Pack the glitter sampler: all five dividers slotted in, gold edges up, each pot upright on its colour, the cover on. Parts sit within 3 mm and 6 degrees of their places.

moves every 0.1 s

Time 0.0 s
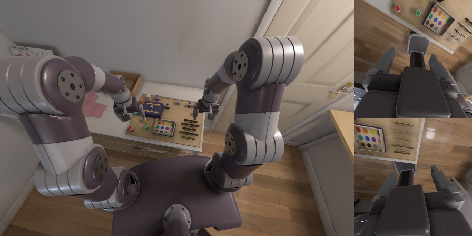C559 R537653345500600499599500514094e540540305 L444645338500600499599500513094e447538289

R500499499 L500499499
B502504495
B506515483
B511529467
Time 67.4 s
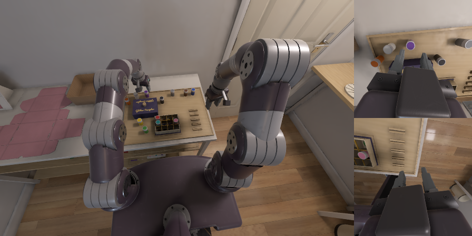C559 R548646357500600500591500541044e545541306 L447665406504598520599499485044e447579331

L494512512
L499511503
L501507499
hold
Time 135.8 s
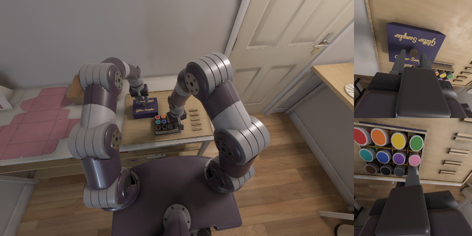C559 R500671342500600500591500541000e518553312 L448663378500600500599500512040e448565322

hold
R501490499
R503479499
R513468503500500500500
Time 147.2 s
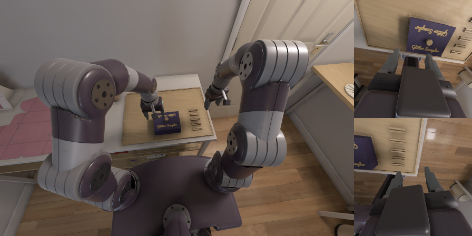C559 R548646358500600499591500541060e544542306 L471648343500600501599500511070e458542293

done
